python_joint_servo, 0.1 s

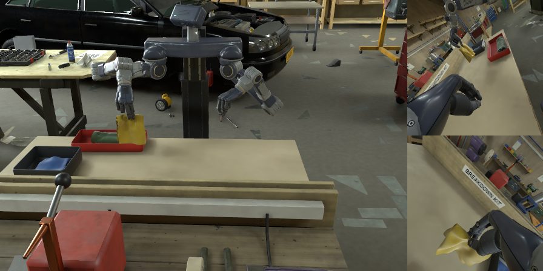R joints 54 97 -71 86 81 -75 24, 576 -256 1066, 0 0 -100, 99 16 0, 0, tips 16 35 125, 27 48 125, 8 49 126, -10 43 56, -22 41 51. L joints 64 55 -52 118 92 -91 -23, 388 159 1006, 9 -19 -98, -40 89 -21, 0, tips 16 -44 124, 24 -53 125, 6 -51 125, -10 -41 60, -22 -40 55. Torso joints 527. Base. Camera 2214 124 1744, -90 -3 -43, -3 100 -1
right.servo_j([0.949, 1.696, -1.247, 1.497, 1.420, -1.307, 0.413])
right.gripper.move(0.000)
right.move_thumb(0.016, 0.035, 0.125)
right.move_index(0.027, 0.048, 0.125)
right.move_middle(0.008, 0.049, 0.126)
right.move_ring(-0.010, 0.043, 0.056)
right.move_little(-0.022, 0.041, 0.051)
left.servo_j([1.109, 0.964, -0.907, 2.057, 1.604, -1.595, -0.395])
left.gripper.move(0.000)
left.move_thumb(0.016, -0.044, 0.124)
left.move_index(0.024, -0.053, 0.125)
left.move_middle(0.006, -0.051, 0.125)
left.move_ring(-0.010, -0.041, 0.060)
left.move_little(-0.022, -0.040, 0.055)
torso.move(0.527)
base.move(0.000, 0.000, 0.000)

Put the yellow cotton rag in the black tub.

right.servo_j([0.947, 1.697, -1.247, 1.497, 1.419, -1.307, 0.415])
right.move_thumb(0.019, 0.063, 0.113)
right.move_index(0.020, 0.037, 0.119)
right.move_middle(0.004, 0.037, 0.118)
right.move_little(-0.021, 0.041, 0.051)
left.servo_j([1.111, 0.964, -0.907, 2.056, 1.604, -1.596, -0.397])
left.move_thumb(0.016, -0.047, 0.123)
left.move_index(0.023, -0.051, 0.125)
left.move_middle(0.006, -0.049, 0.124)
left.move_little(-0.020, -0.040, 0.054)
base.move(0.000, -0.062, 0.004)
